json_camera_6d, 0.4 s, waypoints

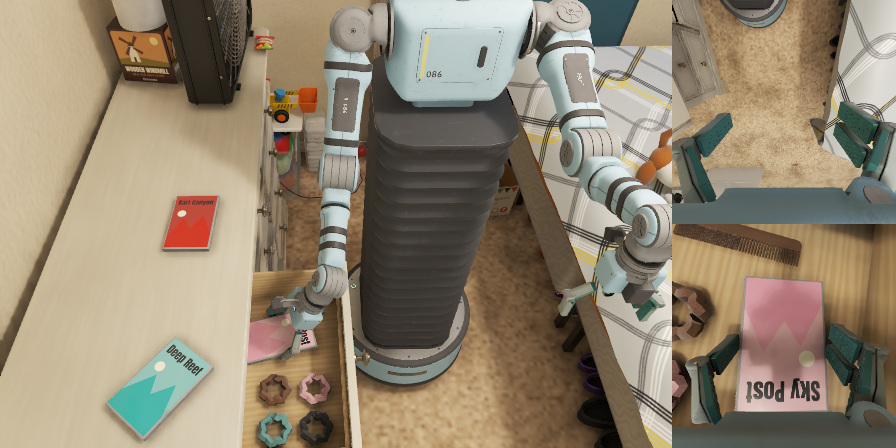R -132 259 1184, -52 60 61, -25 -79 56, 105. L 464 153 883, 1 65 76, 100 -1 0, 120. Camera 1087, -1 -65 -76
{"right": {"position": [-0.132, 0.259, 1.184], "rotation": [-0.817, -0.138, -0.560, -0.252, -0.788, 0.562], "gripper": 0.105}, "left": {"position": [0.464, 0.153, 0.883], "rotation": [-0.010, -0.757, 0.654, 1.000, -0.012, 0.002], "gripper": 0.120}}

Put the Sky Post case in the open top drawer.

{"right": {"position": [-0.132, 0.264, 1.191], "rotation": [-0.822, -0.132, -0.555, -0.253, -0.788, 0.562], "gripper": 0.090}, "left": {"position": [0.463, 0.154, 0.883], "rotation": [-0.010, -0.758, 0.653, 1.000, -0.012, 0.002], "gripper": 0.120}}
